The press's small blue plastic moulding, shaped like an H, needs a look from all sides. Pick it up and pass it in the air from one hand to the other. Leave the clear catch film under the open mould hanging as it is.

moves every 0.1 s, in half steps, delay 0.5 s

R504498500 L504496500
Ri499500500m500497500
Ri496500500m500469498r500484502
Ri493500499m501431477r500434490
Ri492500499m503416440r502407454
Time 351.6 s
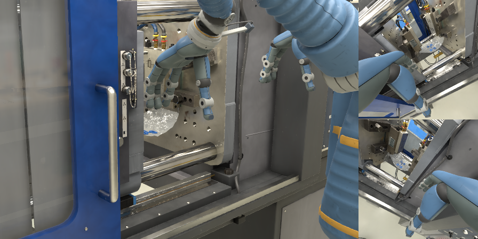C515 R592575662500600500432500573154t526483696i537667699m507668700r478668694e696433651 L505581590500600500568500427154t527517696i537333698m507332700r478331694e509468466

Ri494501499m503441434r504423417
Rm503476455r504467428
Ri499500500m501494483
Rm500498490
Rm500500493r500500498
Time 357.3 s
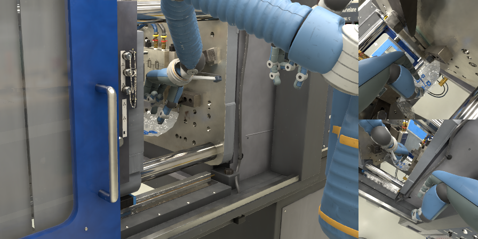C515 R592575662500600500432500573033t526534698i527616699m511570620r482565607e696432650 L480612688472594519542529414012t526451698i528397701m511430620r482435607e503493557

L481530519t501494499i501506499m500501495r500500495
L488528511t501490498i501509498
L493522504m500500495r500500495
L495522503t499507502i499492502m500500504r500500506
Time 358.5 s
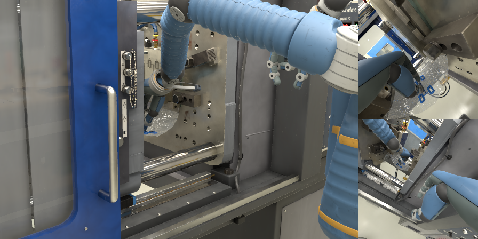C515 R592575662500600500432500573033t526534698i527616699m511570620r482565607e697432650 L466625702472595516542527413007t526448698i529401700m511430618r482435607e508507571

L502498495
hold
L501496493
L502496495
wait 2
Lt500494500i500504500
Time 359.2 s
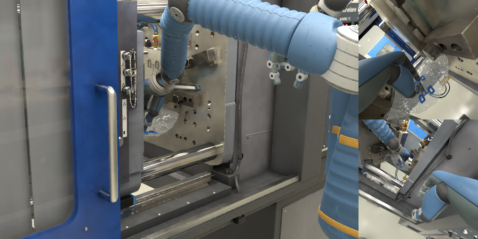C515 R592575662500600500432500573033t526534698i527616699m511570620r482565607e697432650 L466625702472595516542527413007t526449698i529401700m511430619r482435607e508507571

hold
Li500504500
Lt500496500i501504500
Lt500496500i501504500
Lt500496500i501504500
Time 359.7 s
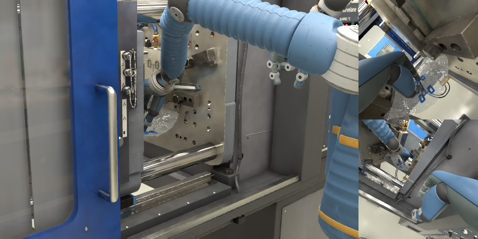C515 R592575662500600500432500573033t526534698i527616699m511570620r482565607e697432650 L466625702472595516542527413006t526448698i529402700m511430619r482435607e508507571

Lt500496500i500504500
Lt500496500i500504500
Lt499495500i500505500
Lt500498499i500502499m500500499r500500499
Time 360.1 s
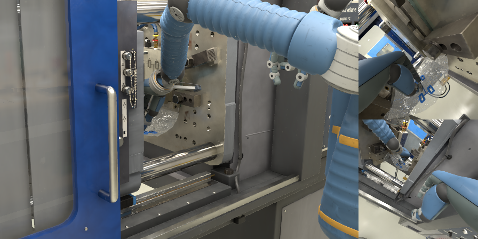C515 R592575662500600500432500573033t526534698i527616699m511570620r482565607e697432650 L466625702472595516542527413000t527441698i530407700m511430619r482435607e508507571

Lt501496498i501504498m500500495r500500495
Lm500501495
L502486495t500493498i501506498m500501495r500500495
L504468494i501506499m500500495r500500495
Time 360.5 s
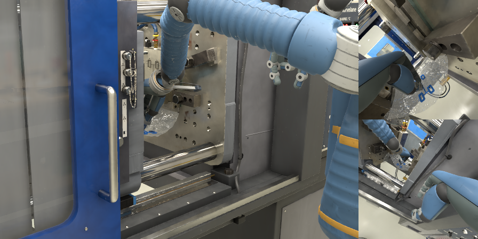C515 R592575662500600500432500573033t526534698i527616699m511570620r482565607e697432650 L466625702472595516542527413000t527438699i530411701m511430619r482435607e508507571

L506454490m500500495
L513452482m500500495r500499496
L517464480i501506498m500500495r500499496e505478497
Lt501493498m500500495r500499496e504496503
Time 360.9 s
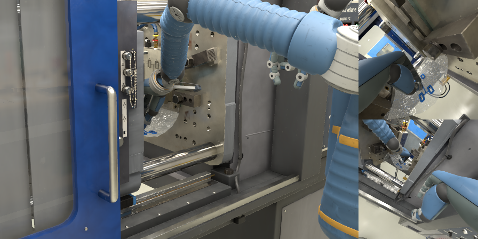C515 R592575662500600500432500573033t526534698i527616699m511570620r482565607e697432650 L467625702472595516542527413000t527437698i530411700m511431614r482435601e508507571

Lm500499496r500499496
L500500496
Lm500498498r500498498
hold
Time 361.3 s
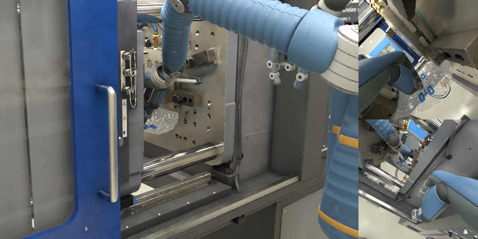C515 R593575662500600500432500573033t526534698i527616699m511570620r482565607e697432650 L468617700471594517542528414000t526437698i530412700m511431607r481434596e508500568

hold
hold
hold
hold
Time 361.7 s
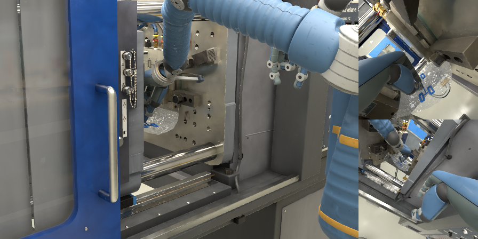C515 R592575662500600500432500573033t526534698i527616699m511570620r482565607e696432650 L468616700472595516542527414000t526437698i530412700m511430604r481433592e508500568

L503498496
hold
hold
L502496495
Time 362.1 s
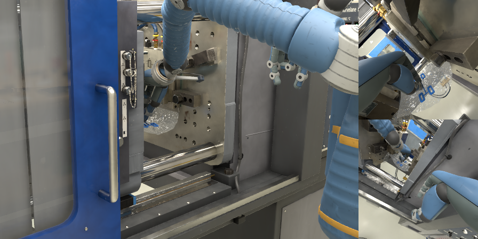C515 R592575662500600500432500573033t526534698i527616699m511570620r482565607e697432650 L469616700472595516542527413000t526437698i530412700m511428603r481432591e508499568

Rt500502500i500498500
R500502496496506502500t500504500m500500499r500500499e486512525 L507496487
R497506495492512502500t500502500m500501500r500499500e485520541 L517494480
R496514493485520501500t500504500i500497500m500500499r500500499e482532561 L526492471503498501500
R495520491479526502500t501508499i501492499m500500496r500500496e477532557 L533490463504498503500
R496524488476530501500t500501500i500499500m500500501r499500500e473530548 L542490454504500503500
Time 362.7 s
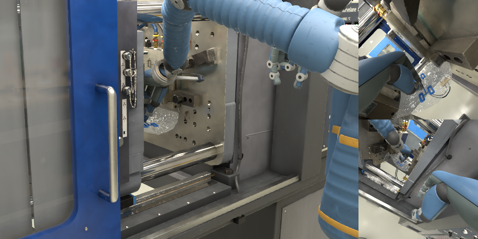C515 R592575662500600500432500573033t526534698i527616699m511570620r482565607e697432650 L469616700472595516542527413000t526437698i530412700m511428603r481432591e508499567

R495526489474534502500t499496501i499502501r500500502e470526538 L548486449504500500500
R495524489474534502500i499504501e469524536 L551486442504500500500
R496526488474534502500e469524536 L552486440503500501500
R495526489474534502500t500499500e472526537 L554490439502502499500
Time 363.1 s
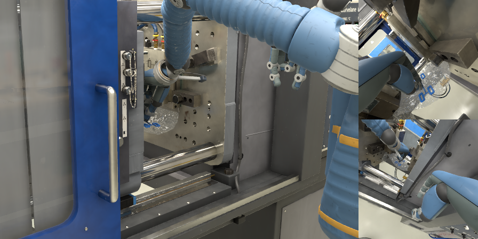C515 R592577661499600494438505579028t527538698i528613699m511570618r482565606e695436657 L472615696471594517543529414000t526437698i530412700m511428603r481432591e506498563

R497528490474534502500e474528538 L555494440501504497500
R497528490474534502500e477530539 L556498442499506494500
R497526490477534503500e479530538 L554498443498506492500
R496526488477534503500e481532537 L553504441499508489500
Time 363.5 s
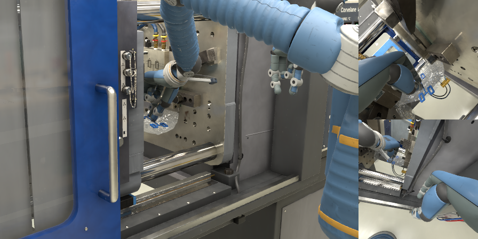C515 R590582658495597477456518588030t526536698i527614700m511570619r482565607e692439663 L480612688469593521542533416000t526437698i530412700m511428603r481432591e501495555

R498526487476534501500e482532536 L553508441498510487500
R497528486474534502500e483534538 L552512440499510485500
R496528488474534502500e484534540 L554510443498512483500
R498528487474534502500 L555510445498512483500
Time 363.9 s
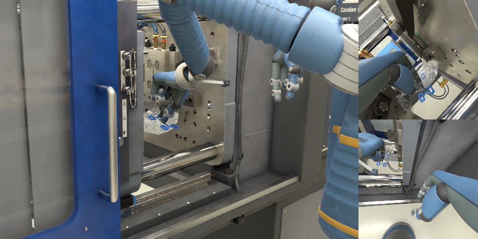C515 R589587656487592463476534591030t526536698i527614700m511570620r482565607e689444668 L490611678471592524540535415000t526437698i530412700m511428603r481432591e497494546

R499528489474534502500 L557508448498512483500t502493498
R501528488474532502500 L561506453498512483500
R499526489474532502500 L565504460498512483500e487512471
R500522491476534501500 L569500467498514483500
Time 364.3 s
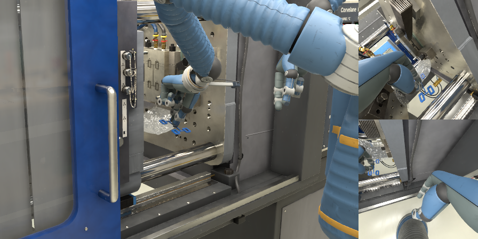C515 R587592653477585452496548588030t526536698i527614700m511570620r482565607e687449674 L501613668479594526538533413000t526437698i530412700m511428603r481432591e493495536

R499520494475534499500 L570498471498514483500
R500520496475534499500 L573494476499514485500
R498518496473532500500 L573492480499512485500
R501518497473532500500 L574490482499512485500
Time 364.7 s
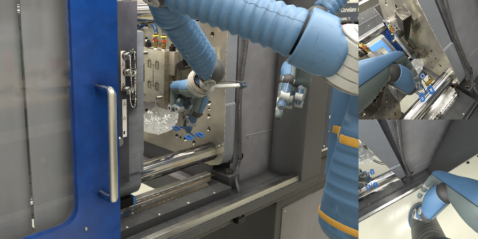C515 R586598651464575445514563577030t526536698i527614700m511570620r482565607e687454680 L512614659490596528534529411000t527437698i530412700m511428603r481432591e490496528

R501518497472532498500 L575490484499512485500e497508499
R501518497472534498500 L574490482499512485500
R500516496472532498500 L572492483499512485500
R497516495473532500500e513546534 L571490484502512486500
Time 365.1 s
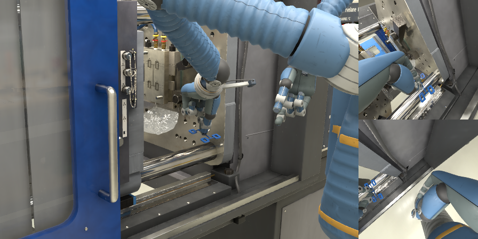C515 R585601650452566442529574560030t526536698i527614700m511570620r482565607e689460686 L525614654502596528529526408000t527437698i530412700m511428603r481432591e489497524

R497516495473532500500 L568492483502512486500
R497514495475532499500 L559494483500510487500
R499512494477530498500 L549494486499508489500
R500510496481522498500 L538492492500506491500
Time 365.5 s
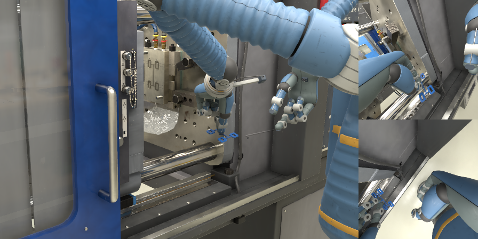C515 R584605650440556443541583538030t526536698i527614700m511570620r482565607e692468693 L539613651512596527525523406000t527437698i530412700m511428603r481432591e488498523

R502508495486516498500 L529494492501506493500
L515496494
L506498495
R500496496500500500500
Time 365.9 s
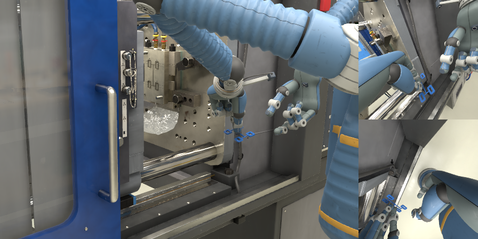C515 R582607650428547448547587514030t526536698i527614700m511570620r482565607e695475697 L551612649522594526520522405000t527437698i530412700m511428603r481432591e488499524

hold
hold
R501498497
hold
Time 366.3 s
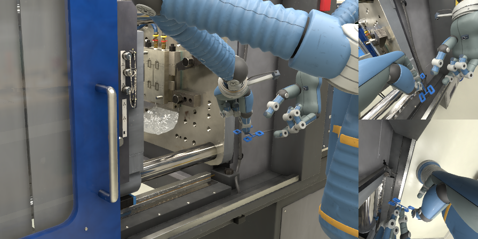C515 R582609650424543452548588502030t526536698i527614700m511570620r482565607e697478699 L556611648526593526518521404000t527437698i530412700m511428603r481432591e488500523

L502498499
L500498500
L500498500
hold
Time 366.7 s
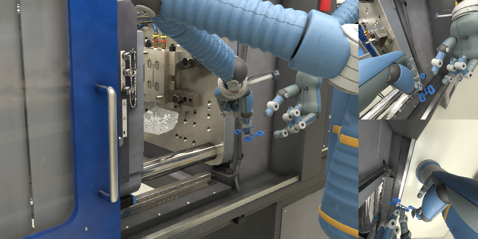C515 R582609649424543452548588502030t526536698i527614700m511570620r482565607e697478699 L556611648526593525518521404000t527437698i530412700m511428603r481432591e488500523

hold
R486506487500498500500t500505500i500495500
R471516479t500506500i500494500
R458524470499496498500i500494500
R452526468t500505500i501494500
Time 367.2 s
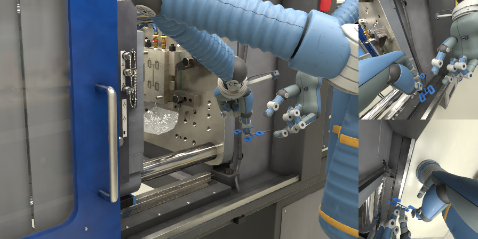C515 R582609649424543452548588502030t526536698i527614700m511570620r482565607e697478699 L556611648526593525518521404000t527437698i530412700m511428603r481432591e488500524

R459520469t500504500i501494500
R472516476t500504500i501494500
R486506485t500504500i500494500
Rt500505500i500494500
Rt500505500i501494500
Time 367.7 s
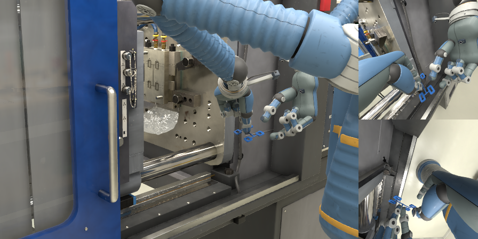C515 R576612646425543450549587503022t526542698i528608700m511570620r482565607e686480699 L556611648526593525518521404000t527437698i530412700m511428603r481432591e488500524

Rt500505500i501494500
Rt500505500i501494500
Rt499505500i500494500
Rt499505500i500494500
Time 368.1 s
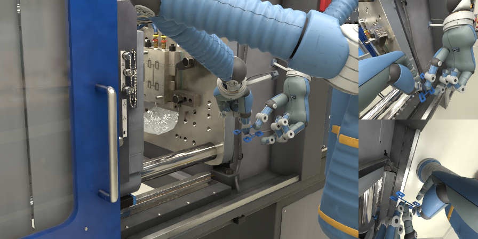C515 R571615642425544450549587503014t527546698i529602700m511570620r482565607e679481699 L556611648526593525518521404000t527437698i530412700m511428603r481432591e488500524

Rt500505500i501494500
Rt500505500i501494500
Rt500505500
Rt500505500
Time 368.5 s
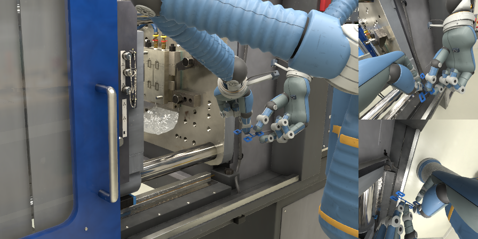C515 R571615642425544450549587503004t527552698i530594700m511570620r482565607e679480698 L556611648526593526518521404000t527437698i530412700m511428603r481432591e488500524

Rt500503499i500495499
Rt500506497i501491497m500500497r500500497
Rt501509497i502487496m500499495r500500495
Rt502512496m500499495r500500495
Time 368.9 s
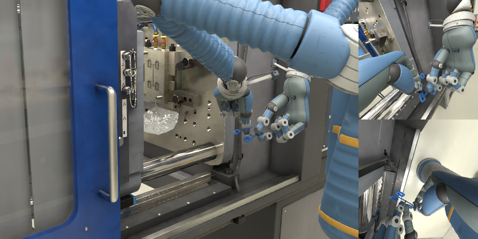C515 R571615642425544450549587503000t526559698i530586701m511570620r482565607e679481698 L556611648526593525518521404000t527437698i530412700m511428603r481432591e488500524

Ri501493497m500500495r500500495 Lt501495499i500504499
Rm500500495r500500495 Lt500498500i500501500
Rm500500495r500501495 Lt500501500i500499500
Rm500500495r500501496 Lt500502500i500498500
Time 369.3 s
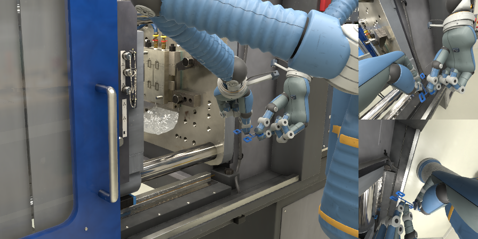C515 R571615642425544450549587503000t526559698i531583700m511570619r482565606e679481698 L556611648526593526518521404000t527437698i530412700m511428603r481432591e488500524

Rm500500495r500501496 Lt500504500i500497500
Ri501494498m500500495r500501496 Lt501505500i500496500
Rm500501496r500501496 Lt500512500i498488500m500500503r500502507
Lt500519500i498483500m500502512r500502508
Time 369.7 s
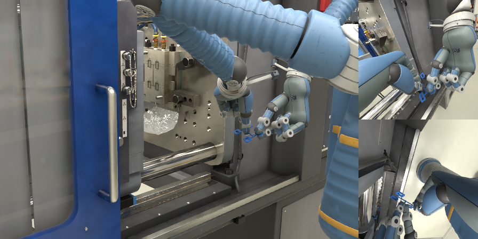C515 R571615642425544450549587503000t526558698i531581699m511570611r482565598e679481698 L556611648526593526518521404000t527437698i530411701m511428603r481432591e488500524

Rm500502498r499502498 Lt500525500i498483499m500500508r500501509
Lt500523500i498481500m500500503r500502508
Lt500517499i498487500m500500504r500502507
Lt500513499m500500504
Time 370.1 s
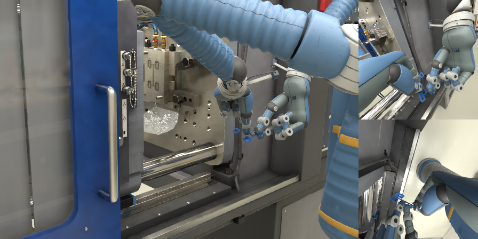C515 R571615642425544450549587503000t526558698i531580699m511570604r482567593e679481698 L556611648526593525518521404000t527442698i530407700m511428603r481432591e488500524

Lm499501507
Lm499500504
Lt499500500m500500503
Lt499498501m500500502
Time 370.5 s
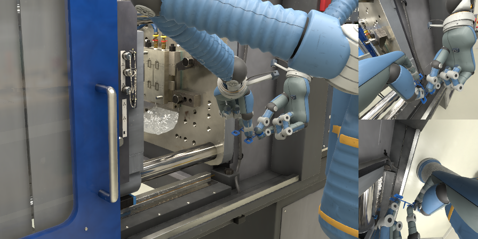C515 R571615642425544450549587503000t526558698i531580699m511572602r481569590e679481698 L556611648526593526518521404037t527469698i527384700m511429611r482435603e488500524

Lt499497501
Lt500496501
L501494497t500496500
L497484495t500496500
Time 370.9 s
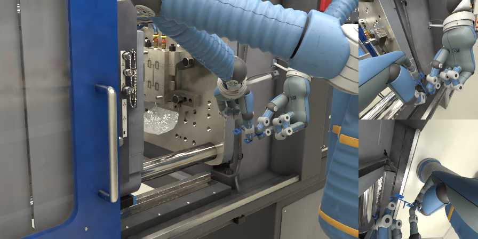C515 R571615642425544450549587503000t526558698i531580699m511572602r481569590e679481698 L556611648526593525518521404047t527478697i526379700m510430618r482436606e488500524

L493472490t500497500
L484458486
R504496498i501496498m500500499 L480448483e511454469
R512490505e511504503 L475444481
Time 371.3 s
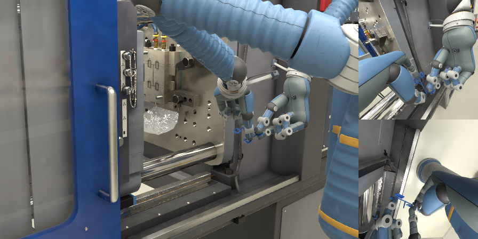C515 R571615642425544450549587503000t526558698i531580699m511572602r481569590e679480698 L556611648526593525518521404044t526474698i526379700m511431620r482436606e488500524

R524484512e530502505 L474444480
R535478520e549504508 L472446481
R541476524e560510512 L474446484
R539476523e558512513 L478454487
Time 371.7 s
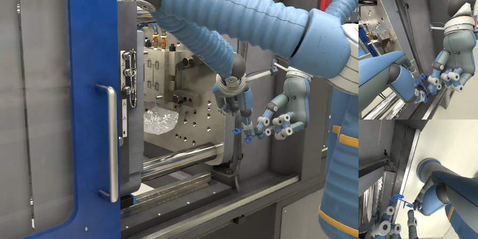C515 R571615642425543450549587503000t526558698i531580699m511572602r481569590e679481699 L554606647526593526518522404041t526471698i526379700m511431620r482436606e489494518

R532480519t503514496e548512511 L481464489
R519488511e527512509 L489478492
R508494503e508512507
Re498510505
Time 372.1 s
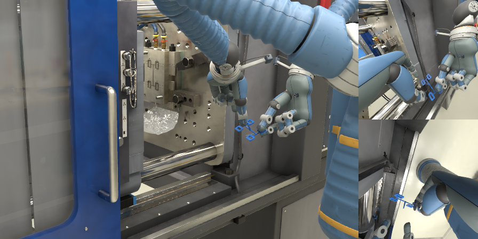C515 R575613645425544450549587503000t526558698i531580699m511572601r481569590e687479699 L549596643526593526518522404041t526471698i526379700m511431620r482436606e492485510

hold
hold
hold
hold
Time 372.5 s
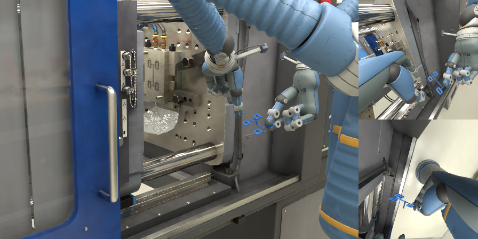C515 R581610648425543450549587503000t527558698i531580699m511572601r481569590e695480700 L546590642526593526518522404041t526471698i526379700m511431620r482436606e495479507

hold
R504496498
hold
hold
